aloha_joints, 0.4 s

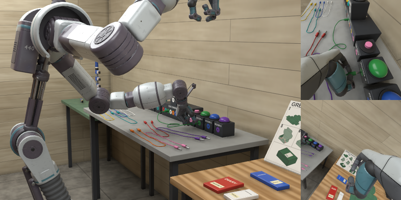R joints 7 82 50 120 88 -99 24, 453 -526 591, 0 0 -100, 100 0 0, 10, tips 24 37 133, 26 80 135, 9 54 93. L joints 49 10 -34 77 4 -93 137, 829 99 30, 48 -34 -81, 9 -90 43, 0, tips 24 -45 133, 27 -72 135, 9 -56 80. Torso joints 541. Base. Camera -356 -1677 553, 45 88 -17, 89 -46 -1
[0.860, 0.175, -0.599, 1.339, 0.069, -1.626, 2.399, 0.00, 0.024, -0.045, 0.133, 0.027, -0.072, 0.135, 0.009, -0.056, 0.080, 0.130, 1.427, 0.868, 2.089, 1.539, -1.724, 0.413, 0.08, 0.024, 0.037, 0.133, 0.026, 0.080, 0.135, 0.009, 0.054, 0.093, 0.541, 0.000, 0.000, 0.000]

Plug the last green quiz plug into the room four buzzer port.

[0.902, 0.156, -0.599, 1.257, 0.075, -1.590, 2.387, 0.00, 0.026, -0.059, 0.126, 0.029, -0.058, 0.127, 0.009, -0.055, 0.079, 0.129, 1.429, 0.866, 2.087, 1.539, -1.722, 0.413, 0.08, 0.024, 0.037, 0.133, 0.026, 0.080, 0.135, 0.009, 0.054, 0.093, 0.541, 0.000, 0.000, 0.000]
